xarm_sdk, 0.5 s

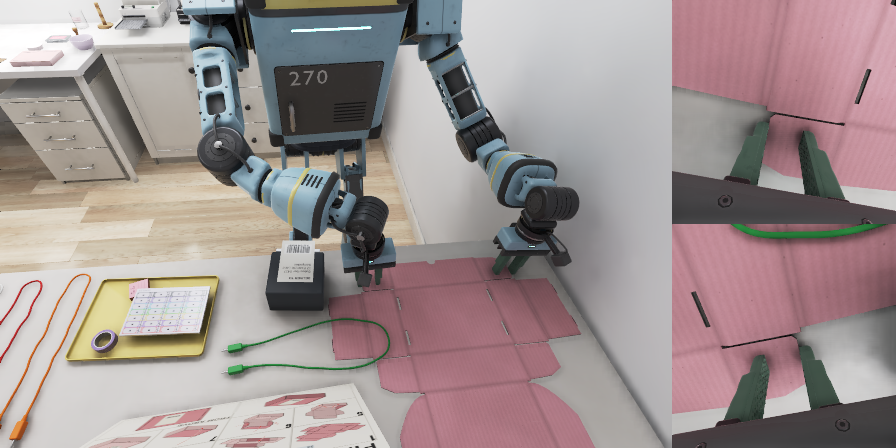R 498 35 14, 0 9 -100, -5 -99 -9, 31. L 514 370 15, 5 -10 -99, -6 -99 9, 31. Base. Camera 922 -114 693, -66 11 -74, 15 99 1
right.set_servo_cartesian([497.6, 35.2, 14.3, -174.8, 0.0, -3.0])
right.set_gripper_position(242)
left.set_servo_cartesian([514.2, 369.7, 14.8, 174.7, -3.1, -2.9])
left.set_gripper_position(240)
base.move(0.0, 0.0, 0.0)

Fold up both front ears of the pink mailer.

right.set_servo_cartesian([498.3, 41.2, 19.7, -173.9, -0.2, -2.6])
right.set_gripper_position(232)
left.set_servo_cartesian([512.8, 363.6, 20.8, 173.6, -3.1, -2.6])
left.set_gripper_position(229)
